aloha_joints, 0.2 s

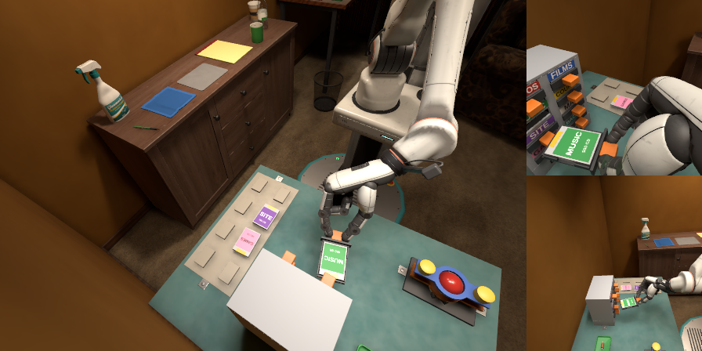R joints -30 17 124 115 -51 9, 637 142 146, 55 19 -81, 33 -94 1, 7, tips 22 46 176, 23 85 178, 9 64 89, -14 60 80, -31 60 72. Torso joints 522. Base. Camera 939 200 719, -46 -43 -78, -61 79 -7
[-0.518, 0.290, 2.159, 2.011, -0.896, 0.151, 0.05, 0.022, 0.046, 0.176, 0.023, 0.085, 0.178, 0.009, 0.064, 0.089, -0.014, 0.060, 0.080, -0.031, 0.060, 0.072, 0.522, 0.000, 0.000, 0.000]

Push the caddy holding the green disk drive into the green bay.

[-0.515, 0.295, 2.118, 2.022, -0.888, 0.108, 0.00, 0.025, 0.071, 0.168, 0.026, 0.062, 0.170, 0.009, 0.064, 0.089, -0.015, 0.060, 0.079, -0.031, 0.059, 0.072, 0.522, 0.000, 0.000, 0.000]
